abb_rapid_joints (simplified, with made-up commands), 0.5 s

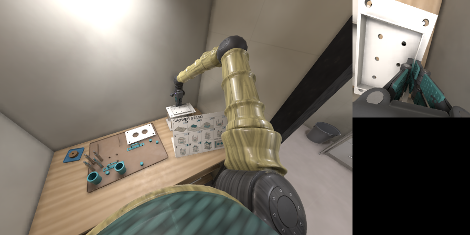R joints 120 41 15 75 -43 -53 -73, 812 -573 176, -3 2 -100, 96 -29 -3, 3. Torso joints 775. Base. Head -36 43. Camera 118 -49 828, 59 -42 -68, -58 -81 0
MoveAbsJ [120.2,41.5,14.7,75.4,-43.3,-52.5,-72.7], v10, fine, tool0;
g_MoveTo 2.7;
Set_torso [774.9];
Set_base [0.0,0.0,0.0];
Set_head [-35.6,43.2];

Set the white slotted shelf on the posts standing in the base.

MoveAbsJ [119.5,41.3,14.8,75.7,-43.2,-51.8,-72.5], v30, fine, tool0;
g_MoveTo 0.0;
Set_head [-35.5,43.1];
